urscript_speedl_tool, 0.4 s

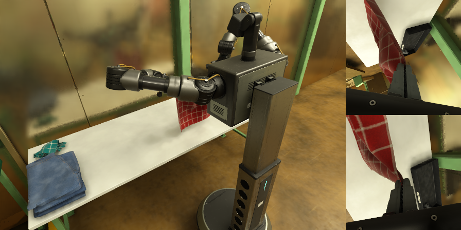R 232 575 1372, -30 82 48, -43 -57 70, 2. L -14 570 1220, 38 58 72, -44 -57 69, 2. Base. Camera 964, -4 54 84, 100 7 0

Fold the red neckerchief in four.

speedl(in_tool([0.000, 0.000, 0.000, 0.00, 0.00, 0.00]), a=5) # right
rq_move(254) # right
speedl(in_tool([0.000, 0.000, 0.000, 0.00, 0.00, 0.00]), a=5) # left
rq_move(255) # left
set_base([0.000, 0.000, 0.000])
